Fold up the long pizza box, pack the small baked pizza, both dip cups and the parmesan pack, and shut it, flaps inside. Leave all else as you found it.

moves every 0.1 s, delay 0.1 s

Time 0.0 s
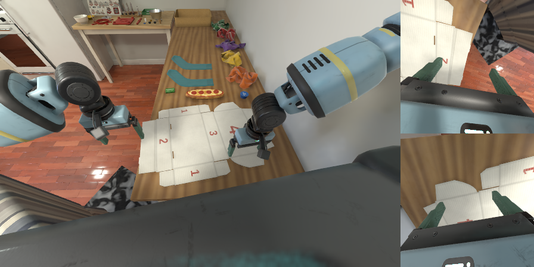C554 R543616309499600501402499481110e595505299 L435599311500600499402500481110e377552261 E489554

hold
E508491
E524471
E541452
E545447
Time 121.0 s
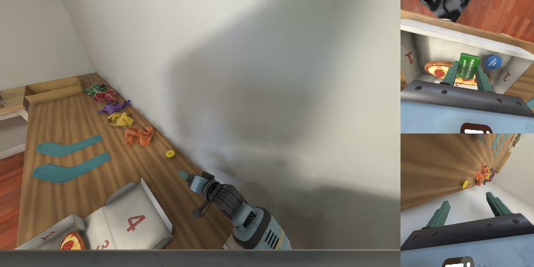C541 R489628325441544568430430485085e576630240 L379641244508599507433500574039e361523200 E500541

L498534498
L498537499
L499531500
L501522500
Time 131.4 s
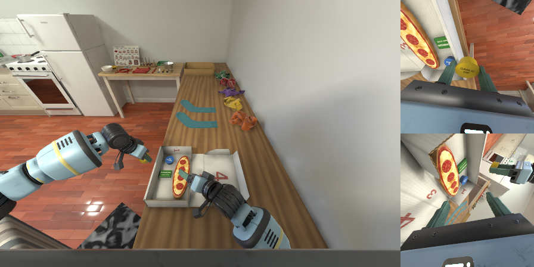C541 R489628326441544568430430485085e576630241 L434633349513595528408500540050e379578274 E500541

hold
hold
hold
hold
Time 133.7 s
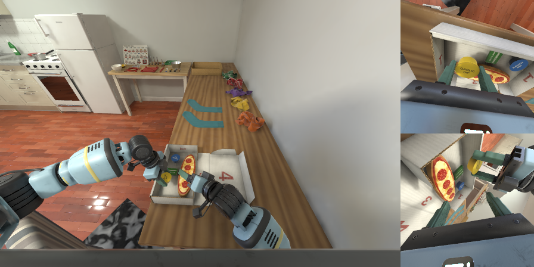C541 R489628326441544568430430485085e576630240 L463642327526597499504500600050e387582280 E500541

hold
L499517500
L498533500
L499536500
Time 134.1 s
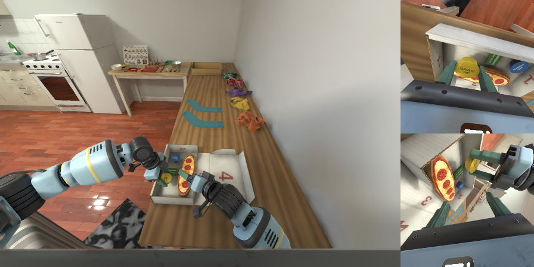C541 R489628326441544568430430485085e576629240 L462647327526597499504500600050e388583280 E500541

L499529501
L500522500
L500515499500500500513
L500507500
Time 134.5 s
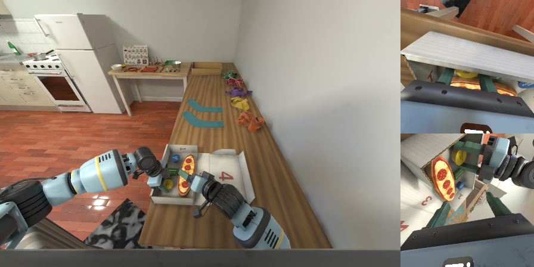C541 R489628326441544568430430485085e576629240 L462658327526597499504500600050e390588279 E500541

hold
hold
L500499500
L500494500
L500486500
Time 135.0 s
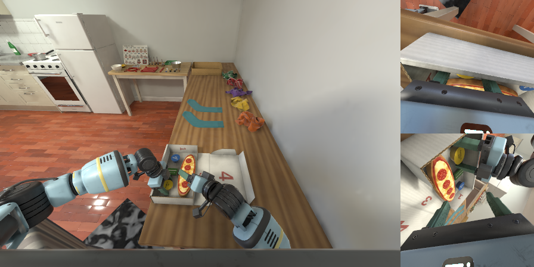C541 R489628326441544568430430485085e576630240 L462659327526597499504500600063e391589279 E500541

L500473500
L500466500
L500476500
L500491500
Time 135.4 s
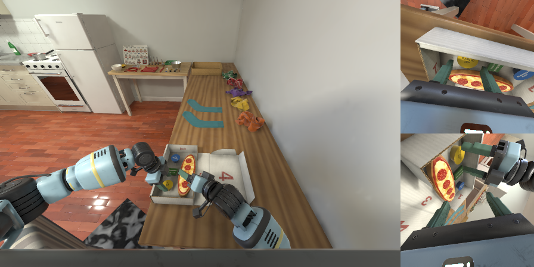C541 R489628326441544568430430485085e576629240 L462649327526597499504500600063e389585279 E500541

hold
L500500500
L500497500
L500479500
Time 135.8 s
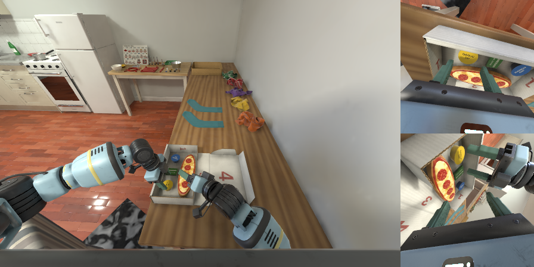C541 R489628326441544568430430485085e576629240 L462647327526597499504500600063e388584279 E500541

L500462500e494482505
L500470500
L500490499
hold
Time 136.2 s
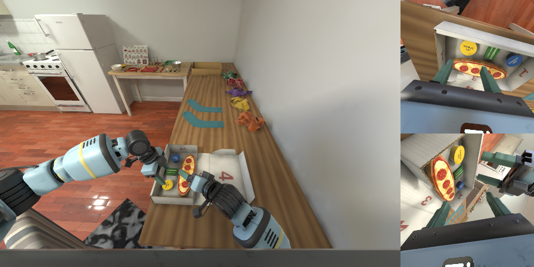C541 R489628326441544568430430485085e576629241 L462636327526597499504499600063e386579281 E500541

hold
R522501513495499493482
R544502526489497486463
R554501533487496483500
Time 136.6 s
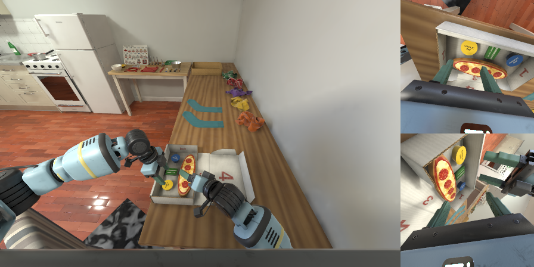C541 R492628328443548566428432487077e579628244 L462635327526597499504500600063e387579281 E500541

R554502532487496482468
R553501531487495483500
R550500528487495484500 L499500500
R531499517492498490500
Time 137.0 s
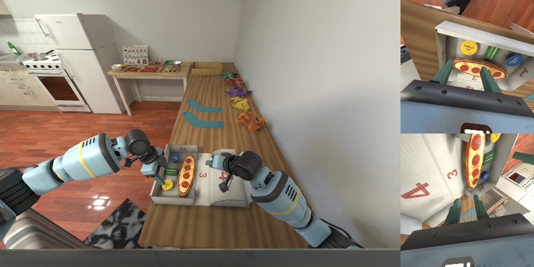C541 R518629343456575549412453493030e593613266 L462635327526597499504500600063e386579281 E500541

R511499506
R500501500499500500500
hold
hold
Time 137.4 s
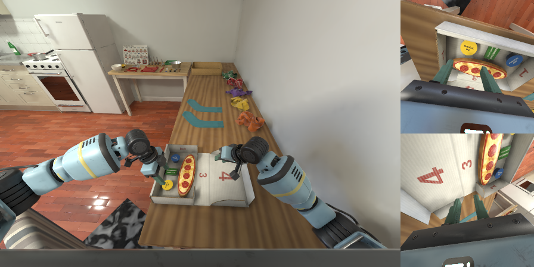C541 R524628346460580544410457495030e594612268 L462635327526597499504500600063e386579281 E500541

R500500500
hold
R501500500
hold
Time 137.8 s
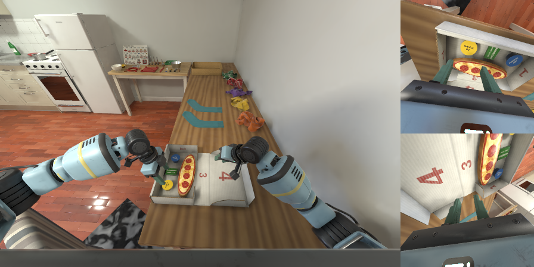C541 R524628346460580544410457495030e594612268 L462635327526597499504500600063e386579281 E500541

hold
hold
Re496503498
Re486511494
Re476517490
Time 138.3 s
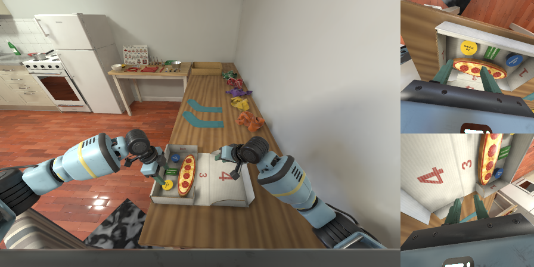C541 R524628346459580544410457495030e594612267 L462635327526597499504500600063e386579281 E500541

R500500500e471518489
R500499501e470515489
Re469514489
Re468512490
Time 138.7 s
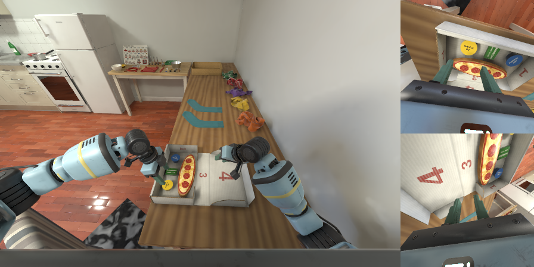C541 R524628346459580544410457494030e582619263 L462635327526597499504500600063e386579281 E500541

Re477508493
hold
hold
R501500500
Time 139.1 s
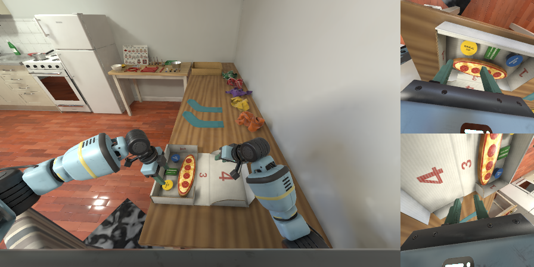C541 R524628346459580544410457494030e573623260 L462635327526597499504500600063e386579281 E500541

hold
R501500500500500500490 L501500499
R518502500500500501500 L518499495499500501500
R539504498499499503481 L539497490499500502497
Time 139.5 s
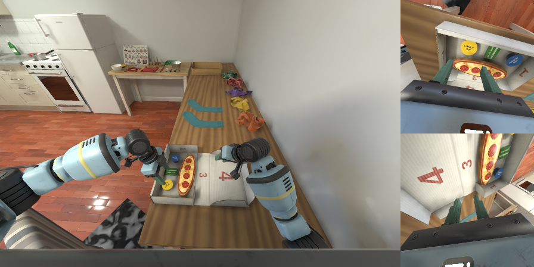C541 R527629346459580544410457494020e576623259 L465635326526597498504500600063e389580282 E500541

R552507497498499504500 L552496487499500503500
R553509497497499504496 L554496486498500503500
R550514495495499503500 L552497486498500502500
R549518493493500502495 L551496486498501502500
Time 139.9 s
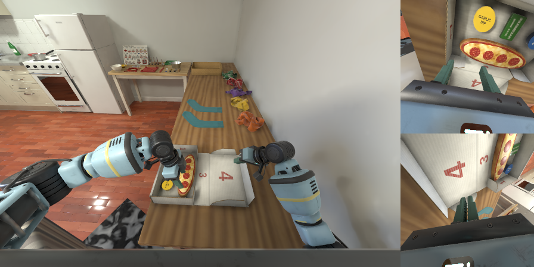C541 R546632344454579541412452495005e585623255 L484634321522597496504503600060e400582289 E500541

R548523491491502501500 L552496486498501502500e545500518
R545527490489502501500 L552497486499500502497
R528534493492501504500 L551501486499500502500
R508539498497501507500 L550505487499500502496
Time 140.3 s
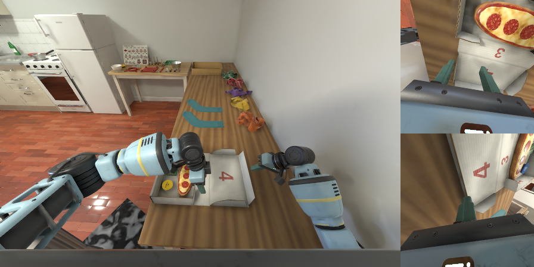C541 R566642340453583530414449503000e595621251 L507632315519598494505505600057e419583296 E500541

R498530499500500505500 L549510487498500502500
R498511500500500502500 L549513487498500502500
L550516487499501502500
R500500500 L548518487499501502500
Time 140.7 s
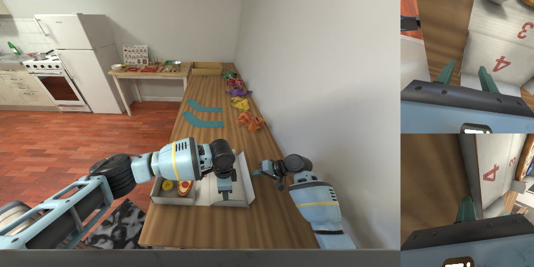C541 R566652340447580530417444504000e594622248 L528637309515598492505508600056e442585297 E500541

L531512491
L512504497
hold
hold
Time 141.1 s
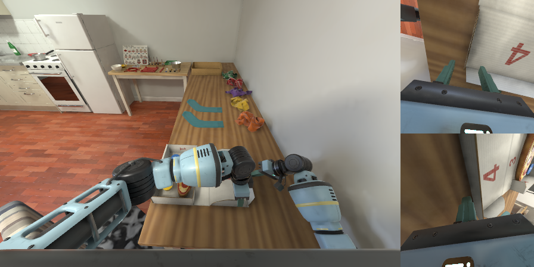C541 R566652340448580530417444504000e594622248 L539641306513599491505509599056e457586295 E500541

L501514500500500500494
L503527499500500500470
L502531497
L500526498500500500460e503508494
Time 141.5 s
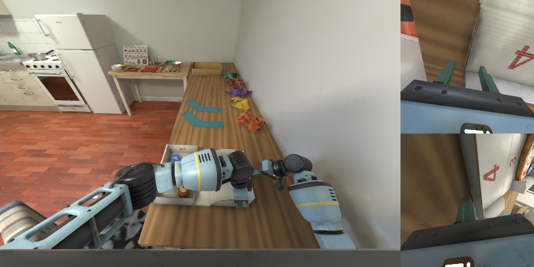C541 R566652340448580530417444504000e594622248 L540650306514599491506509599056e458590292 E500541

L499518498500500500460e502504497
L500509499500500500460
L500503500500500500460
L500499500
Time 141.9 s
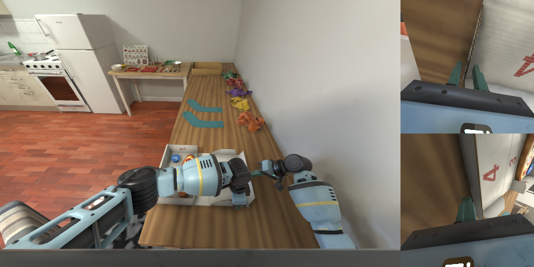C541 R566652340448580530417444504000e594622248 L540655305513599490505509599019e459591291 E500541

L499496500500500498500
L498492500500500495500
L496485500500499490500
R499500500501500501500 L493478501499499485500
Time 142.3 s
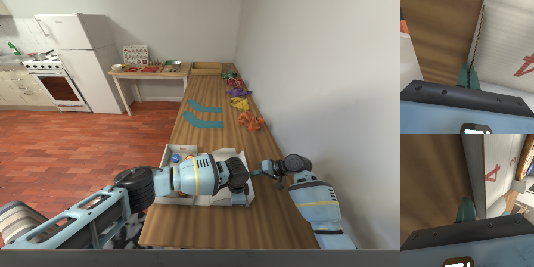C541 R566652340448580530417444504000e594622248 L539652305521597491506508599002e453592292 E500541

R493501500501500509500 L489473501499499482500
R486503500501500517500e486506498 L487472501499499482500
R481504501500500519500 L486476501499499484500
R477502501500500518500 L488482501499499486500
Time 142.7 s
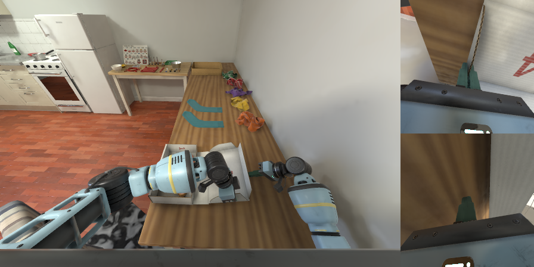C541 R561653340433567531430429503000e589624247 L534641306546588490507508599002e434595292 E500541

R474500501501500516500 L493490500499499492500
R472498501501500514500
R473497501501500511500 L503503500500500502500
R476497501500500508500 L506508500500500505528
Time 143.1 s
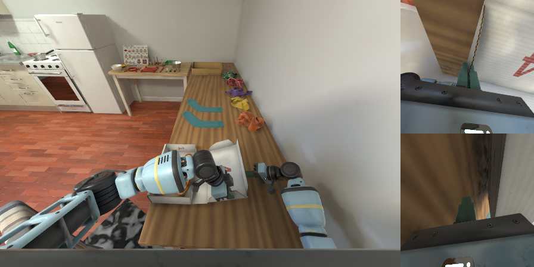C541 R551653341421553531445416503000e584626247 L532638306552585490507508599002e430596291 E500541

R486498500500500505500 L506508499500500505500
R495498500 L503504499500500504540
L496492501
L490480503500500500517
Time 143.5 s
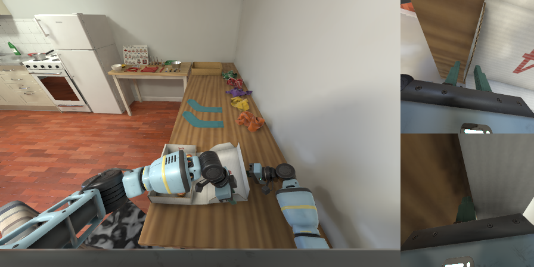C541 R545652341418548531451413502000e580627247 L533639306545588490507508599044e434594292 E500541

L486472504
L483473505500500500507
L471483513500500498500
L458496522500499496508
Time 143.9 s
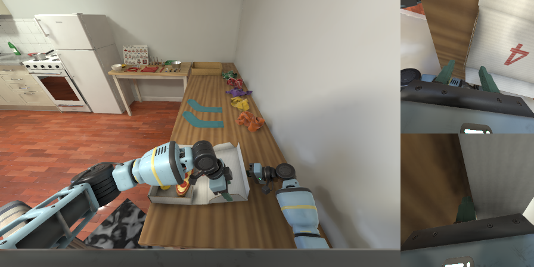C541 R545652341418548531450413502000e580627247 L525629309547588490507508599057e425590294 E500541

L451502527501499495500e454497490
L450502527502500495507
L451502527502500495500
L451502527501499495508
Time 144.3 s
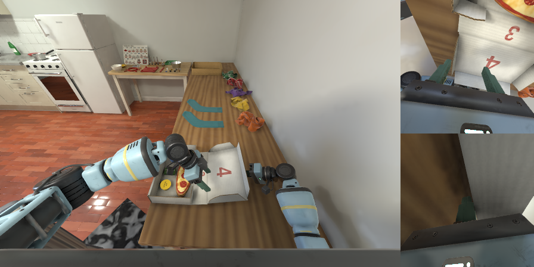C541 R546652341418548531450413502000e580627247 L506630319553585492507505600072e411589290 E500541

L451502527501499495500
L451502527501499495508
L451502527501499495500
L451502527502500495507
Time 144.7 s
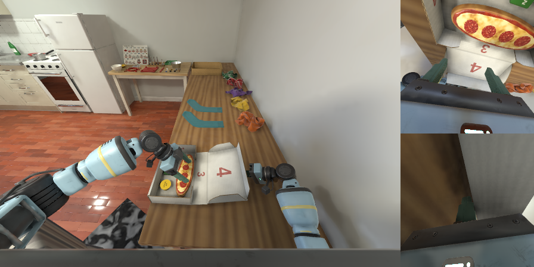C541 R546652341418548531450413502000e580627247 L485631331559580494506503600088e397588283 E500541

L451503526502500495500
L451504525501499495505
L451506521501499494500e487497491
L451509516501500494500e489498491
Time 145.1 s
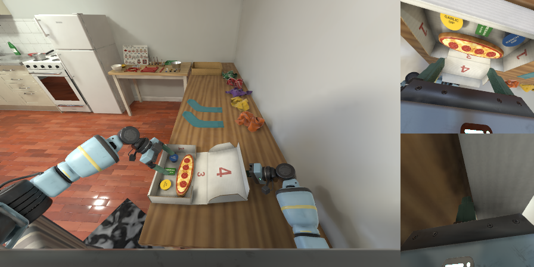C541 R546652341418548531450413502000e580627247 L464632342566575496505501600100e389588278 E500541

L453515511500500492500e492504491
L460522506500500490500e498510492
L471533502500500488500e507516495
L485534501500500487500
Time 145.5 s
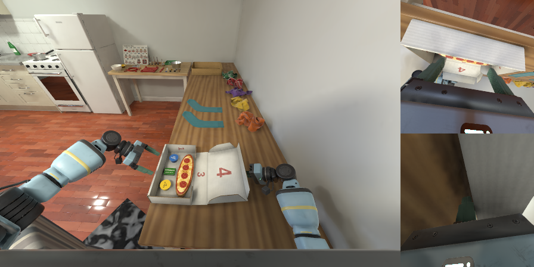C541 R546652341418548531450413503000e580627247 L445640346576565496505500600100e386589274 E500541

L501530500499500492500
R500501500 L512519500500500497500
L511509500
hold
